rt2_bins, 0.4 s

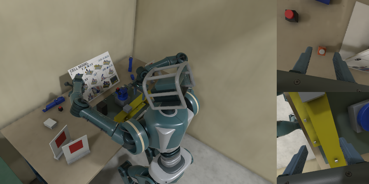R 341 -73 187, 1 -2 -100, 99 16 0, 68. L 652 282 79, 27 10 -96, 33 -94 0, 46. Base. Camera -337 567 1029, 55 -51 -65, -62 -78 9

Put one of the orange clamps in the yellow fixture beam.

0 140 55 127 129 128 106 97 128 129 128 128 128 128 149 128 128 128
